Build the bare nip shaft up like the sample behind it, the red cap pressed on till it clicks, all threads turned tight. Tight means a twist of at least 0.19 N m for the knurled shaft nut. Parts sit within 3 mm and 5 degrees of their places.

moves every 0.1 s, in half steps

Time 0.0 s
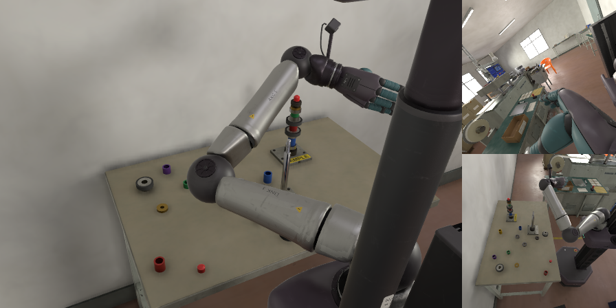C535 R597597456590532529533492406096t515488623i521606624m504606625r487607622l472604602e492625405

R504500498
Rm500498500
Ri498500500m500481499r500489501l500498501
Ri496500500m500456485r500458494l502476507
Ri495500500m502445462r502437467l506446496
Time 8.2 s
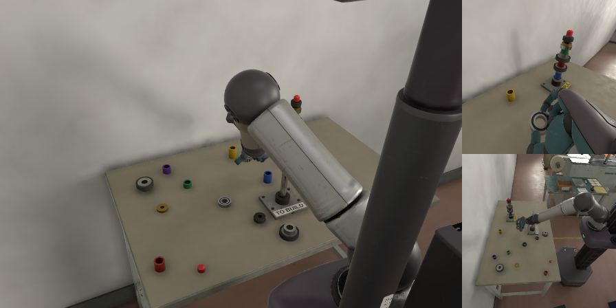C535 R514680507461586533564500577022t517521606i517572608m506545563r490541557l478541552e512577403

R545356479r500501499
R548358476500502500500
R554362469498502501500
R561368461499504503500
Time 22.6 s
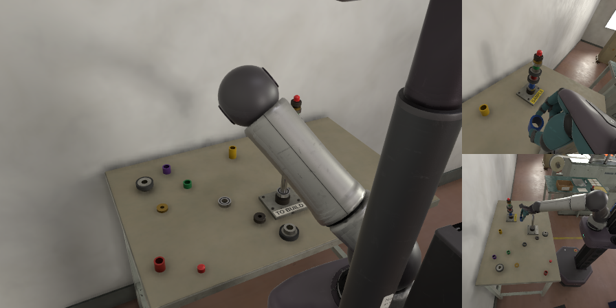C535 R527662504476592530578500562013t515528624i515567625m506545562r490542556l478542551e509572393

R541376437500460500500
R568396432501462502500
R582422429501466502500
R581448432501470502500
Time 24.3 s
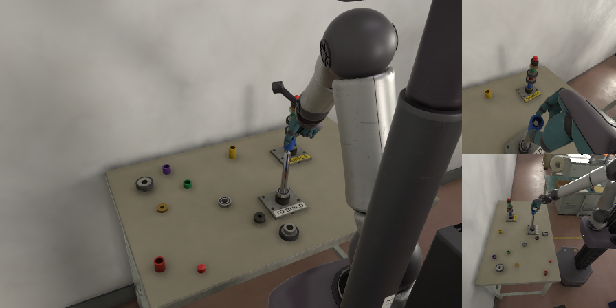C535 R544652485467592521553500585013t515528624i515567625m506545562r490542556l478542551e545547383

R504614498
R503626497
R503630497
R503628497
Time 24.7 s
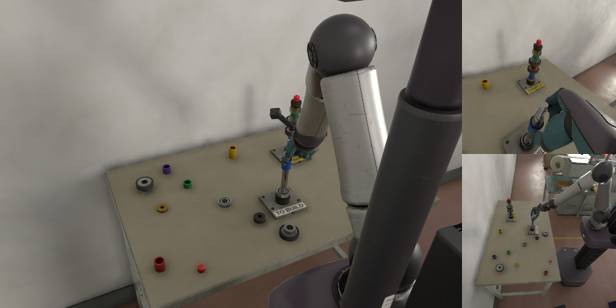C535 R544668485467592521553500585013t515528624i515566625m506545562r490542556l478542551e543553397

R503614497
R503596497
R501568497
R502546499t501507499i500494499r500501500
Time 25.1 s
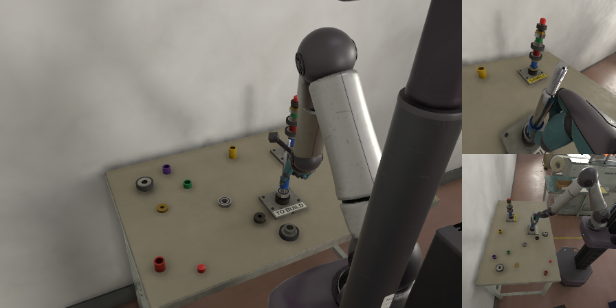C535 R544688485467592521553500585013t515528624i515566625m506545562r490542556l478542551e542562410

Rt500502500i500498500
Rt500499500i500501500r500499500
R502500499t500497500i501503500r500499500
Rt500495500i500505500
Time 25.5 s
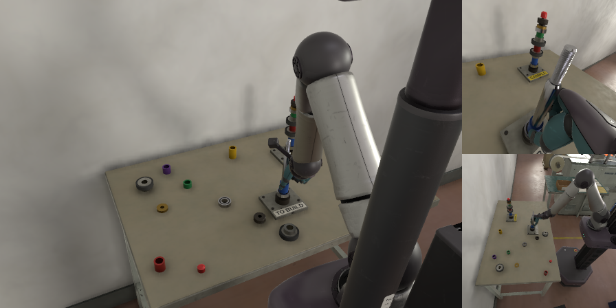C535 R544691485467592521553500585016t515526625i515568626m506545562r490542556l478542551e541565413

Rt500491500i500509500m500499505r500500503l500498504
Ri500506500m500498507r500499503l500499503
Rm500499508r500499507l501498505
Rm500500506l501500503
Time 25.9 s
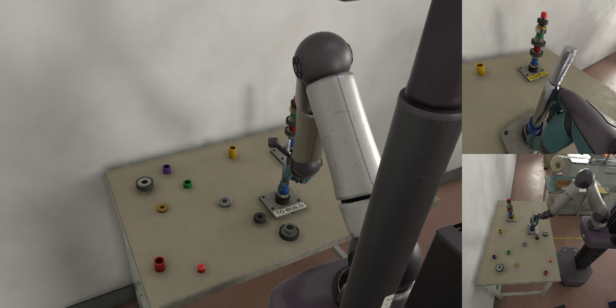C535 R544690485467592521553500585027t515518625i515576626m506544568r490541559l478540554e541564413

R508494494m500500505l500500503
R522488486r500500502l500500502
R537478476t500490500i500511500r500500502e527478483
R553466467t500485500i500515500r500500502l501500501
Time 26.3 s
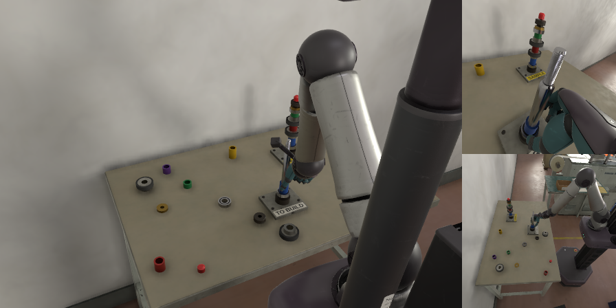C535 R547689483467592521553500585031t515515625i515579626m506543574r490540565l478540558e543563412

R550450470500498500500l501500501
R532434479500496500500
R507412492501492502500l500499501
R486388502500490504500
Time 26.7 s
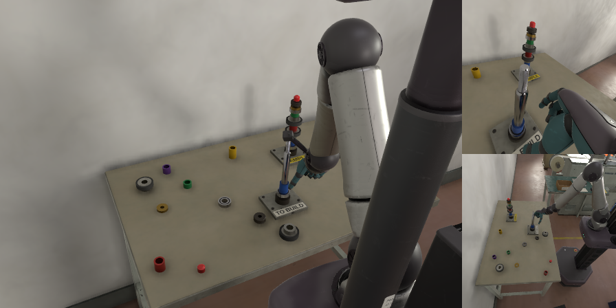C535 R552680480466592520552500586050t515502625i515591626m506544574r490540566l479539559e551556404

R471370509500488504500
R459360512500486504500
R440368514503482505500
R418382518503480505500
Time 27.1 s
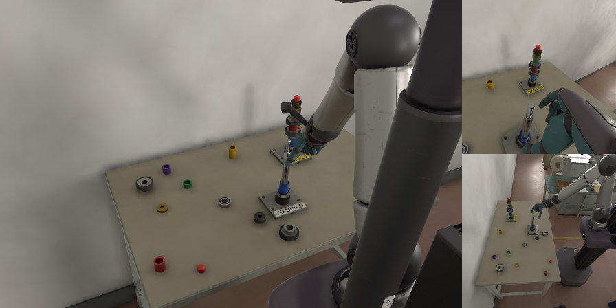C535 R548662481463591518546501589050t515502625i515591626m506544574r490540566l478539559e557547388

R395416522503478507500
R376456522502478508500
R367500521502480508500
R364538521501482506500
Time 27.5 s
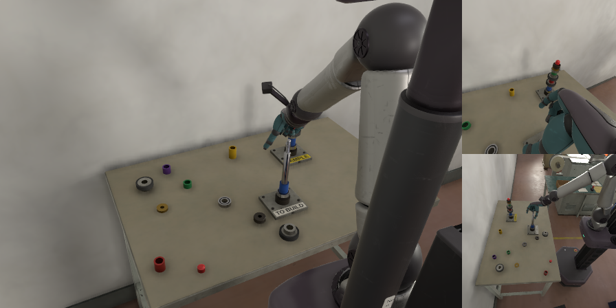C535 R528649485457589514534501594050t515502625i515591626m506544574r490540566l478539559e557546386

R369562521503486505500
R372574519502488504500
R374578518503488505500
R374578518503488505500
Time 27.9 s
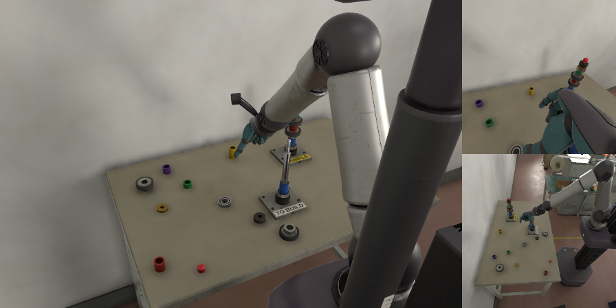C535 R509658488455588512528502596050t515502625i515591626m506544574r490540566l478539559e544553396

R372576519503488505500
R371574522502488504500
R371572522502488504500
R369570522502488504500
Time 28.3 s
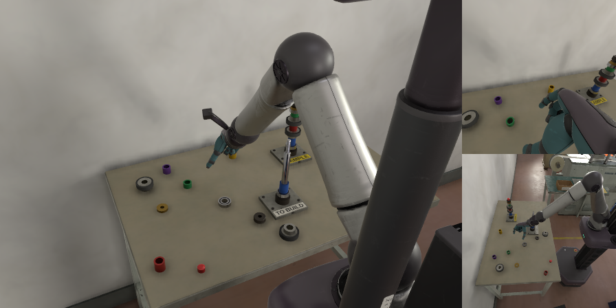C535 R486672492452587509520501598050t515502625i515591626m506544574r490540566l478539559e530563404

R369568522503488505500
R368564523503488505500
R368564523503488505500
R368562523503488505500
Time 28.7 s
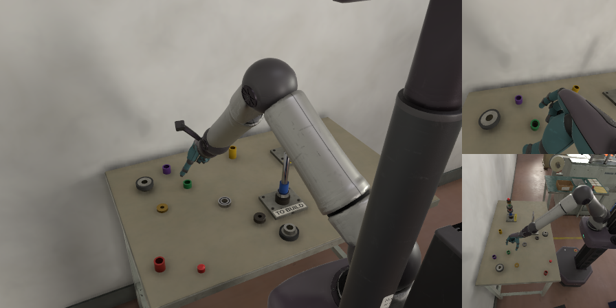C535 R467682495450586507515501599050t515502625i515591626m506544574r490540566l478539559e517577409

R368560523502488504500
R369558522502488504500
R379552520502488504500
R396546519502490504500
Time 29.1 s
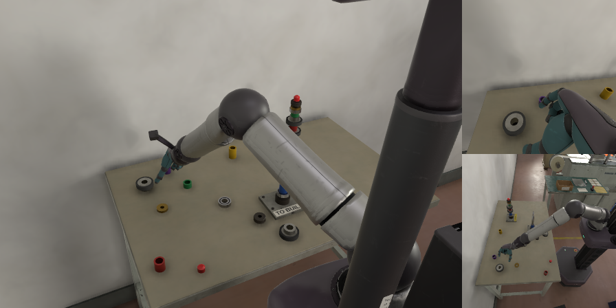C535 R446692499448585504508501600050t515502625i515591626m506544574r490540566l478539559e507593413

R419534515502492504500
R443522511
R466512507
hold
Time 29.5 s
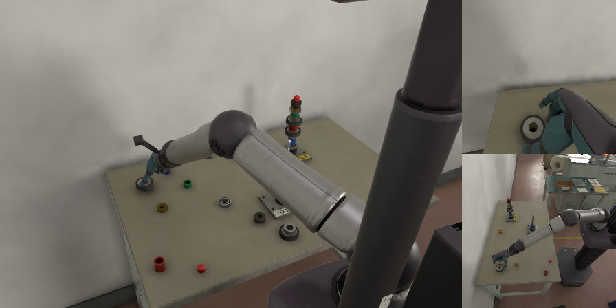C535 R432698502446584502503500600050t515502625i515591626m506544574r490540566l478539559e503604414

R494502501501500502500
hold
hold
R504498498
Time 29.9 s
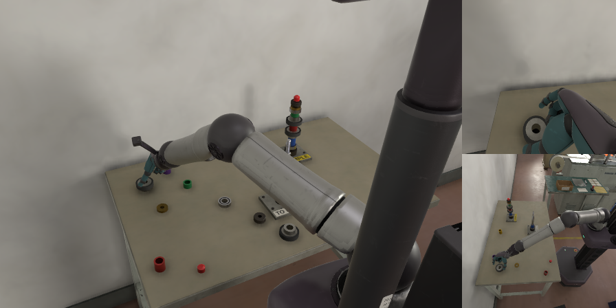C535 R431698502446584502503500600050t515502625i515591626m506544574r490540566l478539559e502606414

R504498498t500503500i500498500
R504506498t500504500i500497500
R504514498t500503500
R504526498t500504500i500496500
R504532498t500499500i500501500
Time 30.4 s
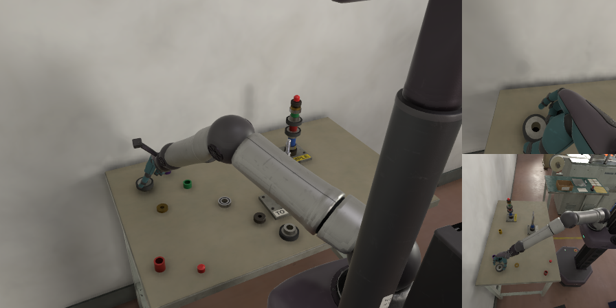C535 R431700502446584502503500600045t515506625i515587626m506544574r490540566l478539559e502607414

R504530498t500499500i500501500
R502522499t500505500i500495500
R502514499t500501500i500499500
Rt500506500i500495500m500500499r500500499l501500499
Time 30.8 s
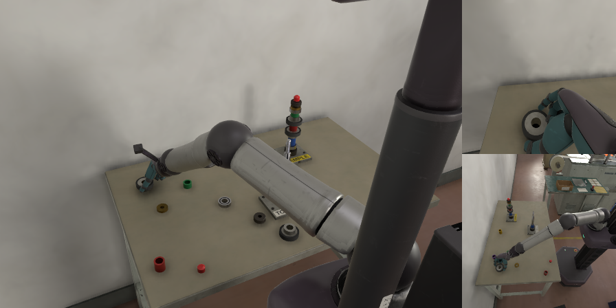C535 R431705502446584502503500600041t515508625i515585626m506544574r490540566l478539559e502610415

Rt500503500i500496500m499500500r500499500l501500500
Ri500497500r500500501
Rt500503500i500496500m500500501r500500501l500500501
Rt500503500i500501500
Rt500499500
Rt500504500i500495500m500500499r500500499l500500499
R504490498t500510499i500489499m500500497r500500497l500500497
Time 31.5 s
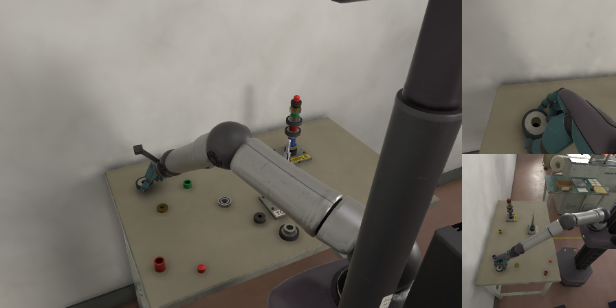C535 R431705502446584502503500600036t515511625i515582626m506544574r490540566l479539560e501611415

R504474498t501514498i501485498l501500497
R507454497m500500497r500500497l501501497
R512436497t501516498i501484498m500500497r500500497l501501497
R529428491500504500500i501485498m500500497r500500497
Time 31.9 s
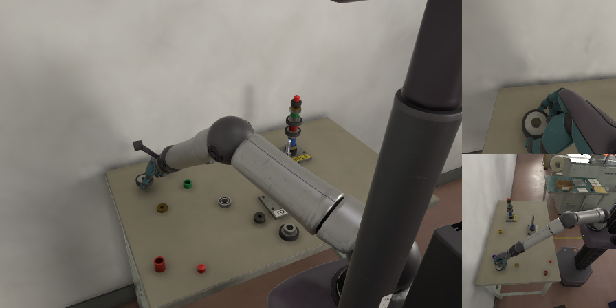C535 R432700502446584502503500600034t515513624i515580625m506544570r490540562l479540556e502606414

R557426485500510500500m500500497r500500497l500500498
R582422478500516500500m500500497r500500497l500500498
R605418474500520500500
R617414473500522500500m500500497r500501498l500501498
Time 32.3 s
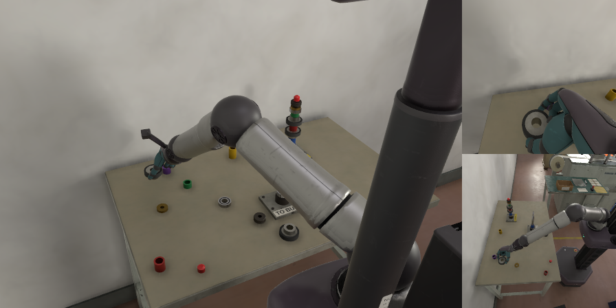C535 R442689499446584506510500599034t514513624i515580625m506544567r490540559l479540553e505592409

R625414471500524500500
R627414470500524500500
R630416471500524500500m500501498r500501498l500501499
R631416473500522500500
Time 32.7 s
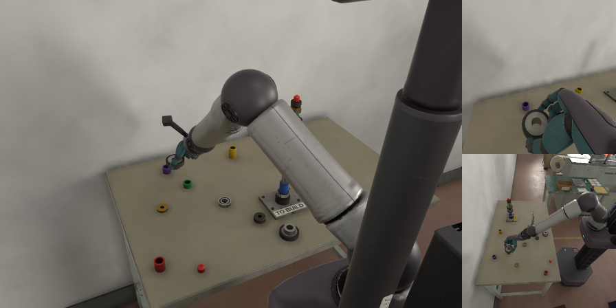C535 R459677496447584512522500598034t514513624i515580625m506544564r490541558l478541552e510575400

R632418475500522500500
R632420477500522500500r499502499
R632422477498524501500
R633424479498524501500
